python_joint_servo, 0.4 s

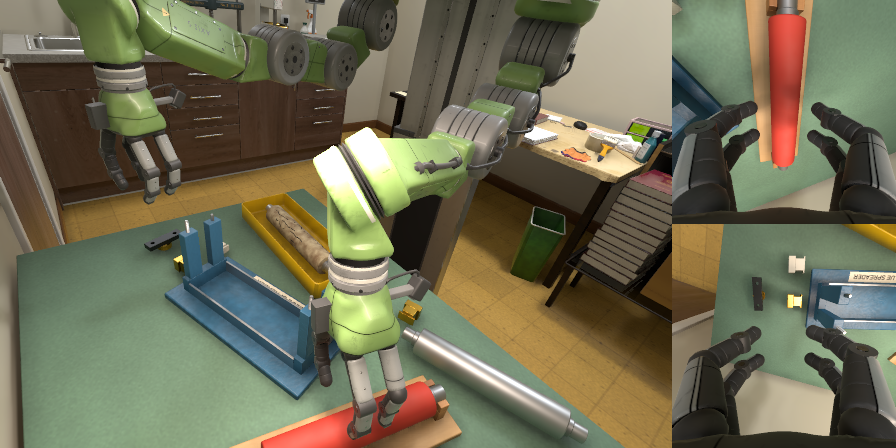R joints 1 60 27 24 122 146 27, 695 -208 1045, -1 0 -100, -6 100 0, 49, tips 19 -33 146, 18 32 146, -18 33 147, -18 -33 146. L joints -2 52 22 29 128 118 19, 725 227 951, 12 21 -97, 50 83 24, 59, tips 19 38 147, 18 -38 146, -18 -38 146, -18 37 146. Torso joints 694. Base. Camera 955 312 1336, -72 -43 -54, -57 81 11
right.servo_j([0.019, 1.047, 0.476, 0.416, 2.128, 2.542, 0.479])
right.gripper.move(0.049)
right.move_thumb(0.019, -0.033, 0.146)
right.move_index(0.018, 0.032, 0.146)
right.move_middle(-0.018, 0.033, 0.147)
right.move_ring(-0.018, -0.033, 0.146)
left.servo_j([-0.036, 0.903, 0.388, 0.507, 2.237, 2.056, 0.339])
left.gripper.move(0.059)
left.move_thumb(0.019, 0.038, 0.147)
left.move_index(0.018, -0.038, 0.146)
left.move_middle(-0.018, -0.038, 0.146)
left.move_ring(-0.018, 0.037, 0.146)
torso.move(0.694)
base.move(0.000, 0.000, 0.000)

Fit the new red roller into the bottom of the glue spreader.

right.servo_j([0.026, 1.110, 0.370, 0.446, 2.174, 2.480, 0.560])
right.move_thumb(0.019, -0.032, 0.146)
right.move_ring(-0.018, -0.032, 0.146)
left.servo_j([-0.036, 0.906, 0.386, 0.504, 2.237, 2.056, 0.340])
left.gripper.move(0.060)
left.move_middle(-0.018, -0.037, 0.146)
left.move_ring(-0.018, 0.038, 0.146)
